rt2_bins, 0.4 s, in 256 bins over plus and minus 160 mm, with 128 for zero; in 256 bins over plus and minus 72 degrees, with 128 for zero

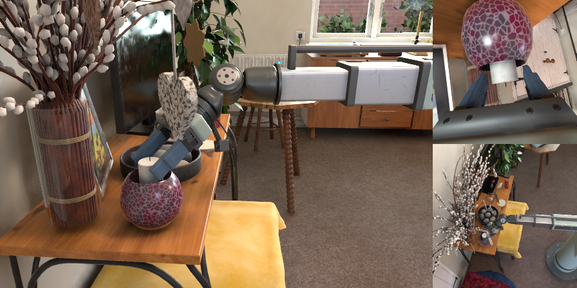R 904 219 119, 61 55 -57, -67 74 0, 65. Camera 723 825 377, 9 -94 -34, -100 -9 -1

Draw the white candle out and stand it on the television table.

0 128 128 127 128 128 128 174
